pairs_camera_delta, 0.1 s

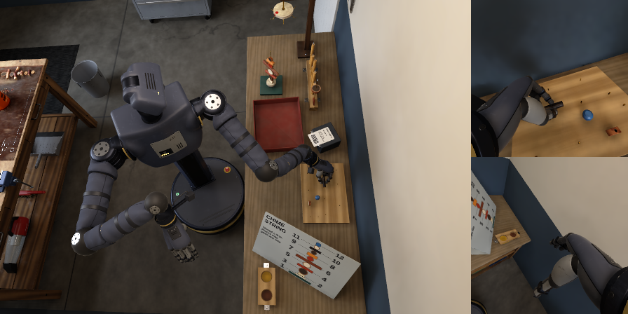R -166 296 1163, 11 38 92, 43 82 -39, 96, tips 15 -12 123, 21 106 124, 4 106 125, -13 107 122, -28 104 102. L 443 121 1628, 12 74 67, -99 8 9, 3, tips 16 -33 125, 16 -57 126, 7 -45 63, -10 -42 56, -22 -41 51. Camera 2424, -12 -38 -92

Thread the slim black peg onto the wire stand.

R: position x=-1 y=+0 z=+0 | L: position x=-8 y=-33 z=-26 rotation rx=-0.2 ry=-0.6 rz=-1.4 grip=-3 thumb thumb_x=+1 thumb_y=-6 thumb_z=-2 index index_x=+0 index_y=+5 index_z=-2 middle middle_x=+0 middle_y=+0 middle_z=+1 ring ring_x=+0 ring_y=+0 ring_z=+2 little little_x=+0 little_y=+0 little_z=+1
